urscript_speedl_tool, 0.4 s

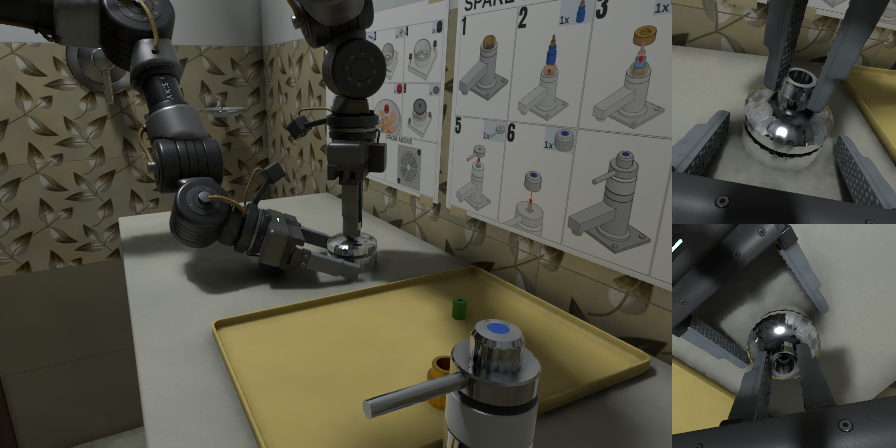R 22 201 643, 0 100 0, 22 0 98, 24. L 7 250 639, 91 37 18, 19 0 -98, 96. Camera 264, 0 30 95, 100 1 0

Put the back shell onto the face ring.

speedl(in_tool([0.001, 0.000, 0.002, 0.00, 0.00, 0.00]), a=5) # right
rq_move(222) # right
speedl(in_tool([-0.002, 0.000, 0.001, 0.00, 0.00, 0.00]), a=5) # left
rq_move(105) # left
